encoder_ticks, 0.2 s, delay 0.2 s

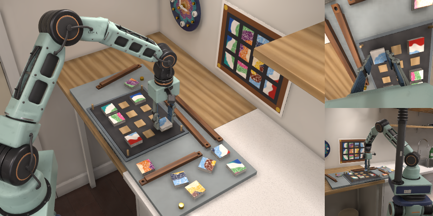R joints -59 44 -33 90 27 54 82, 470 325 63, 0 0 -100, -91 -42 0, 47. Torso joints 417. Base. Camera 324 -676 1000, 11 75 -65, 99 -14 0
1380,2545,1677,3074,2360,2665,2983,47,417,0,0,2048

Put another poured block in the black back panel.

1384,2557,1683,3077,2366,2651,2980,41,417,0,0,2048
